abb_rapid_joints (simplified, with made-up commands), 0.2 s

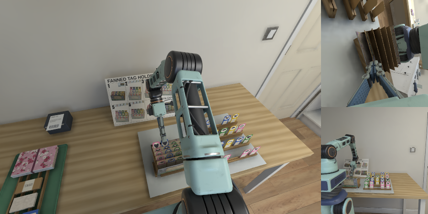R joints 10 64 14 76 -12 88 -83, 421 -17 113, -72 -1 -70, -70 1 72, 0. Torso joints 444. Base. Head -15 45. Camera -2 114 783, 68 -18 -71, -26 -97 0
MoveAbsJ [9.9,64.3,13.8,75.6,-11.7,87.8,-82.8], v10, fine, tool0;
g_MoveTo 0.2;
Set_torso [444.0];
Set_base [0.0,0.0,0.0];
Set_head [-15.0,45.1];

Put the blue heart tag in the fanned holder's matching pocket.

MoveAbsJ [10.0,64.3,13.8,76.6,-11.7,86.9,-82.7], v30, fine, tool0;
g_MoveTo 14.2;
Set_base [0.0,-0.1,0.0];
Set_head [-14.9,45.1];
